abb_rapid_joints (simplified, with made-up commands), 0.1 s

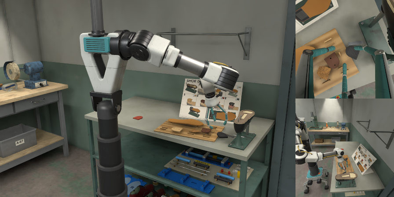R joints 35 64 -51 92 -129 66 -3, 547 -423 878, 32 -15 -94, -83 -52 -20, 75, tips 0 -44 200, 38 22 200, -38 22 200. Torso joints 507. Base. Camera -1046 -797 1501, 85 45 -27, 46 -88 -3
MoveAbsJ [35.3,63.6,-50.7,92.0,-129.1,66.0,-2.8], v10, fine, tool0;
g_MoveTo 75.4;
Set_thumb [0.0,-44.1,199.8];
Set_index [38.5,21.7,199.5];
Set_middle [-38.2,21.8,199.6];
Set_torso [507.0];
Set_base [0.0,0.0,0.0];

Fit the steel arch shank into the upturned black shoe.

MoveAbsJ [36.0,64.5,-52.5,93.1,-128.3,64.9,-13.7], v80, fine, tool0;
g_MoveTo 75.7;
Set_thumb [0.0,-43.6,199.8];
Set_index [38.2,21.7,199.6];
Set_middle [-38.0,21.8,199.6];
